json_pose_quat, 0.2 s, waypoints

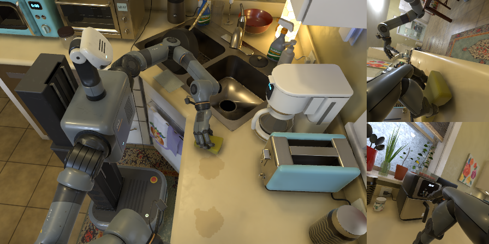R 457 -491 1123, 59 -6 -81, 64 -58 50, 96, tips 17 -13 122, 29 106 123, 6 107 125, -18 107 121. L 457 16 937, 49 -25 -84, 29 95 -11, 48, tips 16 -12 124, 26 -77 125, 6 -76 125, -14 -67 121. Camera 413 -571 1824, -6 61 -79, 99 11 0
{"right": {"position": [0.457, -0.491, 1.123], "rotation": [0.165, 0.850, 0.425, 0.263], "gripper": 0.096, "thumb": [0.017, -0.013, 0.122], "index": [0.029, 0.106, 0.123], "middle": [0.006, 0.107, 0.125], "ring": [-0.018, 0.107, 0.121]}, "left": {"position": [0.457, 0.016, 0.937], "rotation": [0.271, 0.128, 0.949, -0.095], "gripper": 0.048, "thumb": [0.016, -0.012, 0.124], "index": [0.026, -0.077, 0.125], "middle": [0.006, -0.076, 0.125], "ring": [-0.014, -0.067, 0.121]}}

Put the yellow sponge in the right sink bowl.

{"left": {"position": [0.463, 0.035, 0.965], "rotation": [0.271, 0.120, 0.951, -0.093], "gripper": 0.033, "thumb": [0.016, -0.020, 0.123], "index": [0.026, -0.072, 0.125], "middle": [0.006, -0.072, 0.124], "ring": [-0.015, -0.068, 0.121]}}
